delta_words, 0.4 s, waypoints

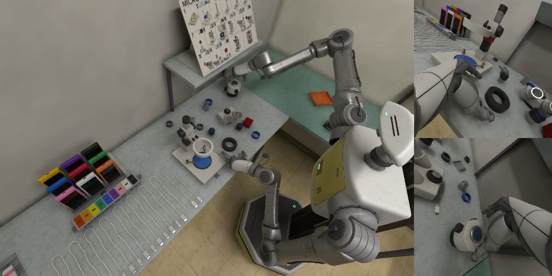R 237 863 1002, -5 94 34, -99 -1 -11, 102, tips 9 -7 134, 26 111 135, 7 110 136, -11 44 71. L 203 946 543, -11 50 86, 99 1 13, 64, tips 10 4 134, 16 -106 135, 7 -47 80, -11 -44 71. Base. Camera 995, 6 83 55, 100 -7 0

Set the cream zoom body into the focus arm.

R left 2 down 32 away 12 cw 1 close 6t501504500i500497500m500496500r500500499 L near 1 tipaway 0 close 1t501500500i500500500m500500501r500501500 B500500500
